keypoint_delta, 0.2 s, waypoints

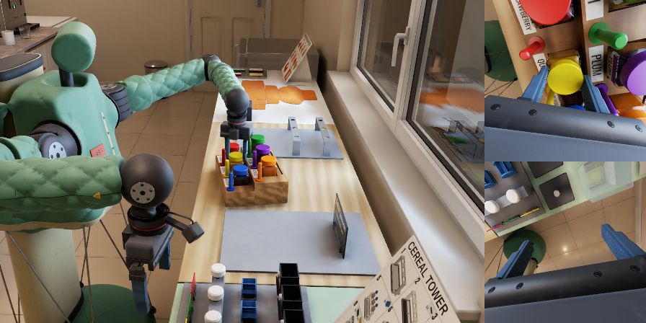R -148 569 685, 0 100 0, -17 0 -99, 110. L -9 740 1619, 0 100 0, 96 0 -27, 53. Base. Camera 860, 1 43 90, 100 -2 0

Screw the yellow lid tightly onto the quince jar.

R500500500500500500500500500 L500501499476500481522500522 B500500500
